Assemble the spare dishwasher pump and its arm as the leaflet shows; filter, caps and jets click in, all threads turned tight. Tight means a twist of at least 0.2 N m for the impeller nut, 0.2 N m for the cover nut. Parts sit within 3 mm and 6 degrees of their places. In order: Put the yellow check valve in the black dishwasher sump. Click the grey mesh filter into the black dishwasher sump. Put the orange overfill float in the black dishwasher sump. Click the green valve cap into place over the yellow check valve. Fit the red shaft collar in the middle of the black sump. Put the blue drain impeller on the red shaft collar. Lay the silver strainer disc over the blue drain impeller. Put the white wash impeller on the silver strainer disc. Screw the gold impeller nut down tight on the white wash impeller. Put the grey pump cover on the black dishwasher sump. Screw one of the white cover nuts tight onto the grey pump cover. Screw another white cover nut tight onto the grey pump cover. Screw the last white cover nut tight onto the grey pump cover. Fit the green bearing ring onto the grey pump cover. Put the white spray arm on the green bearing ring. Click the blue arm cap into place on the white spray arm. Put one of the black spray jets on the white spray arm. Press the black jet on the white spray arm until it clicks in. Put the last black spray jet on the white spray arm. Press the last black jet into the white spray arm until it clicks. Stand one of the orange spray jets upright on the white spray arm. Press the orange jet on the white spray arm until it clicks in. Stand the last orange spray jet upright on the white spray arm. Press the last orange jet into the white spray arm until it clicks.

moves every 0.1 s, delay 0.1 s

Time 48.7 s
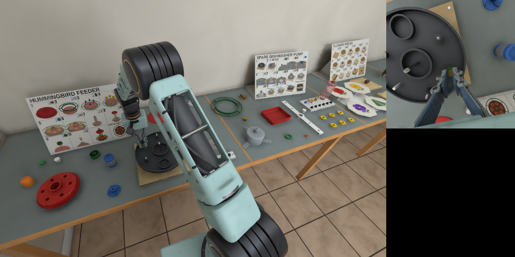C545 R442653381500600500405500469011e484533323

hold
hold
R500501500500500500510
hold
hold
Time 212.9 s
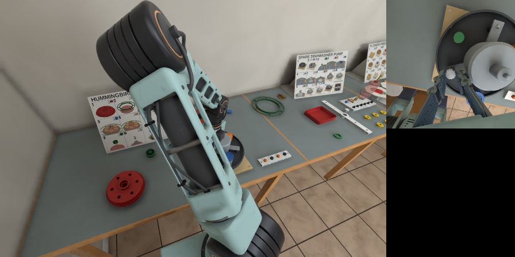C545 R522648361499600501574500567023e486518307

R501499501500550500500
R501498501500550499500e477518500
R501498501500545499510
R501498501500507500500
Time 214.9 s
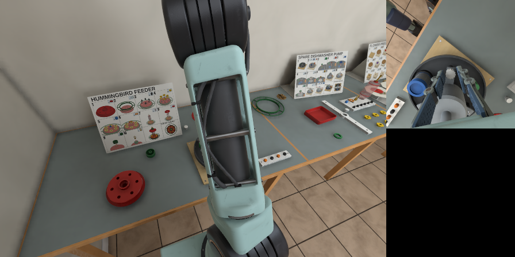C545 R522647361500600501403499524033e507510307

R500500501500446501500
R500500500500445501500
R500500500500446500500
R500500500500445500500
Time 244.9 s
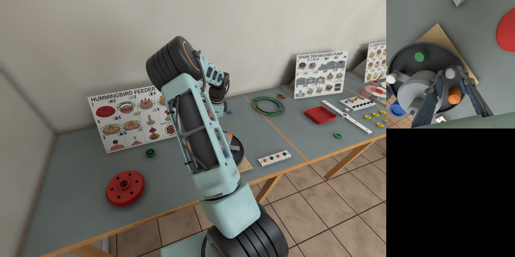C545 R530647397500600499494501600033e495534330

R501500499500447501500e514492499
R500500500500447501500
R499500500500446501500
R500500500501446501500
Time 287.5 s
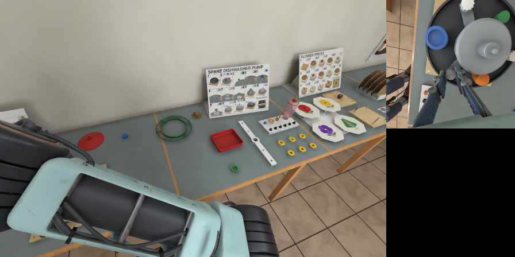C545 R395647320498600499435499576023e453533270

R501500502500552499500
R501500502500552498500e491513484
R501500502500552498500
R501499502500545499511
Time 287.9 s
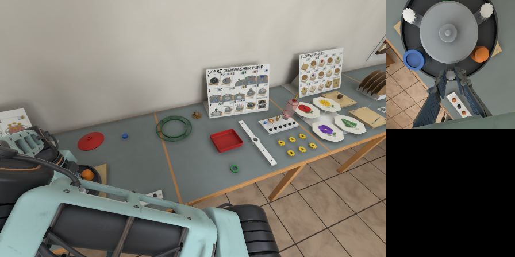C545 R395648320499600500508501600023e450537264

R501499502500508500500
R501500501500469499500
R501501500500451499500
R500500500500447500500
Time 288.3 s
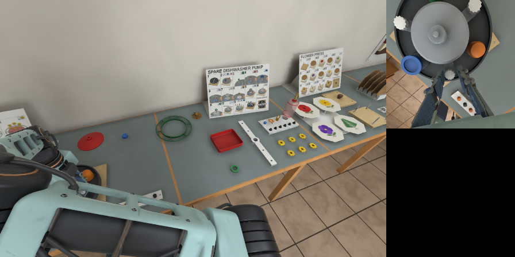C545 R395648320500600500503500600034e449538263

R500500500500448501500
R500500499500447501500e505493512
R500500499500448500500
R500500500500449500500
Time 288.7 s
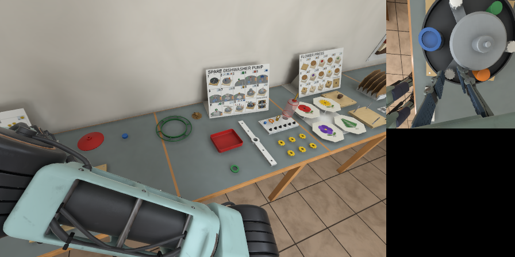C545 R396648320499600500431500572034e452534269

R500500501500448500500
R500500500499448500500
R499499499499448500500
R499500499500448501500
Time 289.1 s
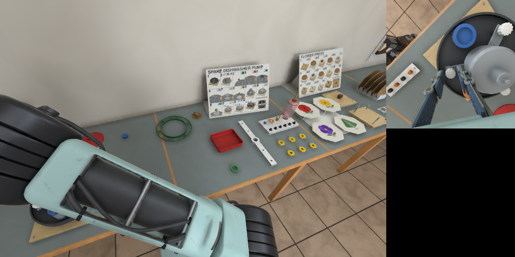C545 R396647320500600499400500502034e455531275

R500500500500448501500
R501500500499448500500e505498512
R500500500499448500500
R500501499500448500500
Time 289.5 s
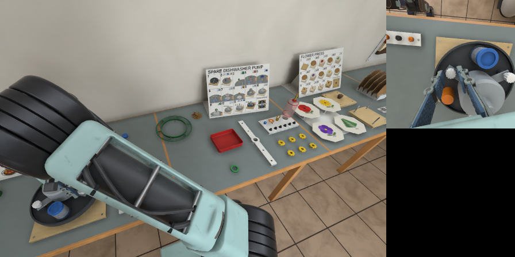C545 R395647320500600499429499430034e458529281

R500500500500449500500
R500500500500449500500
R500500500500447501500
R501500500499449501500
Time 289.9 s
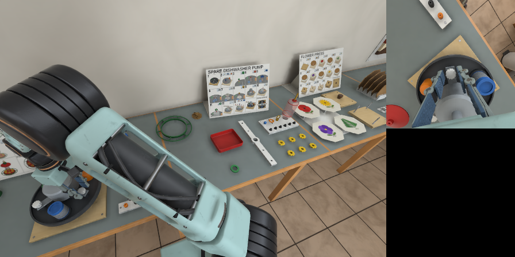C545 R395647320500600500500500400034e460529288

R500499500499449500500
R500500500500449500500
R500501500500449500500
R500500500500449501500e505501512
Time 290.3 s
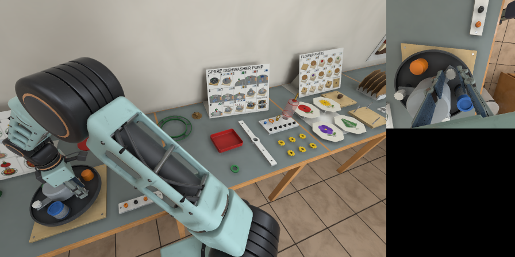C545 R396647320500600500570500429034e464529295

R500500500500449501500
R500500499500448500500
R499500500499447500500
R499500500499452500500
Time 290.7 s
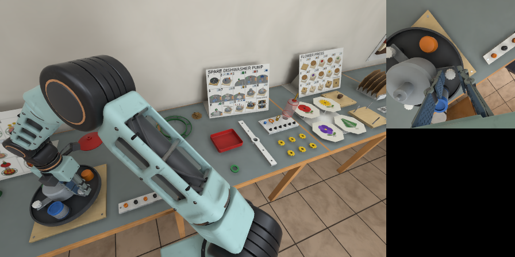C545 R395647320500600500600500500034e466529300

R500500500500471501500
R500500500500490501500
hold
R500500500500501500466
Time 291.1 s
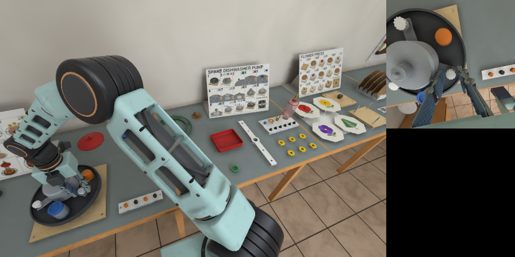C545 R395647320499600500593501536034e468530305

hold
R500500500500500500500
hold
hold
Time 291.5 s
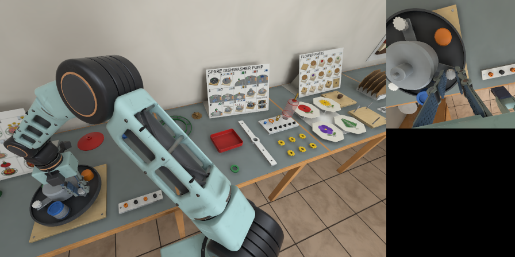C545 R395647320499600500594501535023e468530305

hold
hold
hold
R500500500500522500500
R500500500500544499500
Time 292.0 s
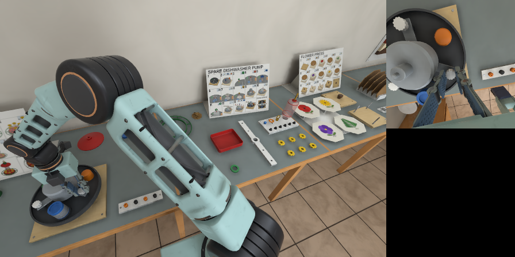C545 R395647320499600500595501531023e468530305

R500500500500551499500e492496483
R500500500500551499500
R500500500500551499500
R500500500500552499500
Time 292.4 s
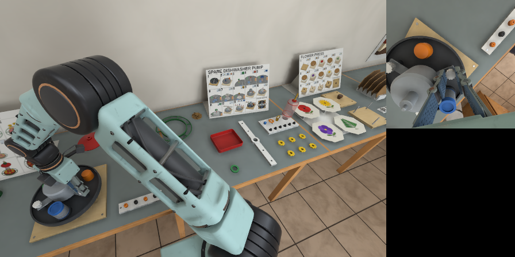C545 R396648320499600500590501456023e465529299

R500500500500552499500
R500500501500553498500
R500500501500551498500
R500500501500552499500
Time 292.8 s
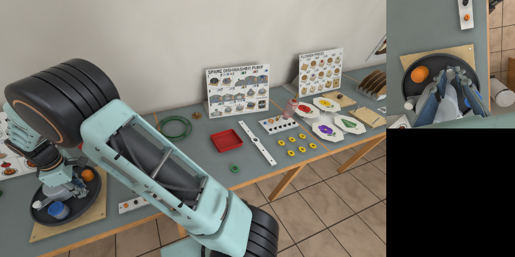C545 R396648320500600500532500405023e463528292

R500500501500552499500
R500500501500552499500e492503483
R500500501500552500500
R500500501500553500500
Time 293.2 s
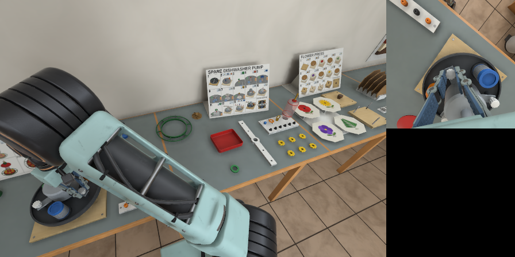C545 R396648320500600499455499410023e460529286

R500500501500552499500
R500500501500552499500
R500499501501552499500
R500499501501552499500
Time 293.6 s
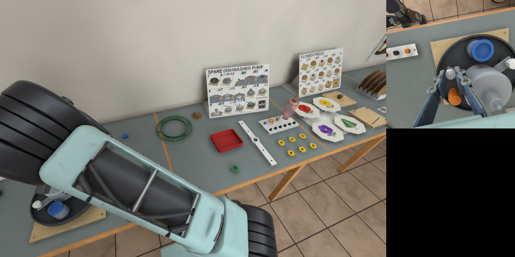C545 R395648320499600499405499468023e457530280

R500499502501553499500
R500499502501552499500e492507482
R500499502501551499500
R500499502501552499500
